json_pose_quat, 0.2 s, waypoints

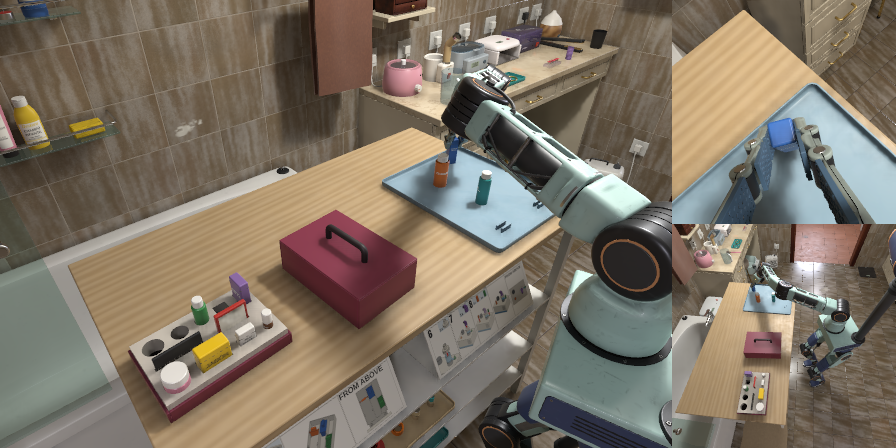R 505 -629 78, 38 -41 -83, -74 -68 -1, 25. Base. Camera 126 610 706, 44 -67 -60, -85 -53 -3
{"arm": {"position": [0.505, -0.629, 0.078], "rotation": [0.113, 0.875, -0.386, 0.269], "gripper": 0.025}, "base": [0.000, 0.000, 0.000]}

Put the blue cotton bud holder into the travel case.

{"arm": {"position": [0.506, -0.629, 0.090], "gripper": 0.017}}
